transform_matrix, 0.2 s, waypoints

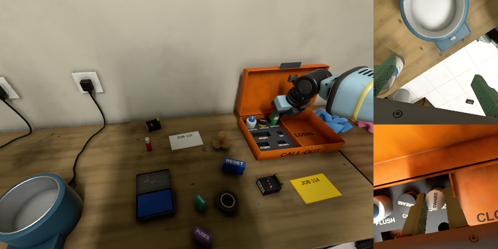R 660 -452 870, 37 -1 -93, -1 -100 0, 25. L 340 380 1051, 0 0 -100, -76 -65 0, 110. Base. Head -9 43. Camera 197 -12 1312, 72 -11 -68, -15 -99 0
right matrix: 0.928 -0.014 0.372 0.660 -0.012 -1.000 -0.006 -0.452 0.372 0.001 -0.928 0.870; gripper: 0.025
left matrix: 0.654 -0.756 -0.001 0.340 -0.756 -0.654 0.005 0.380 -0.004 -0.002 -1.000 1.051; gripper: 0.110
base: 0.000 0.000 0.000
head: -0.151 0.751

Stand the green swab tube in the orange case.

right matrix: 0.929 -0.014 0.369 0.660 -0.012 -1.000 -0.006 -0.452 0.369 0.001 -0.929 0.870; gripper: 0.023
left matrix: 0.654 -0.756 -0.002 0.341 -0.756 -0.654 0.005 0.379 -0.005 -0.002 -1.000 1.051
